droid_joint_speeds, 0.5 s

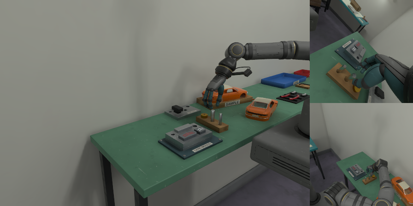R joints 70 81 94 121 -57 59 -41, 395 101 89, 0 0 -100, 7 100 0, 26, tips 13 20 105, 20 59 106, 5 59 105. Torso joints 512. Base. Camera -155 762 413, 77 -54 -35, -58 -81 -2

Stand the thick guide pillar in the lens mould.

[-0.01, 0.03, -0.12, 0.03, -0.08, -0.09, -0.02, 0.80, 0.000, 0.011, -0.002, 0.000, -0.006, 0.000, 0.000, -0.004, 0.000, 0.000, 0.000, 0.000, 0.000]
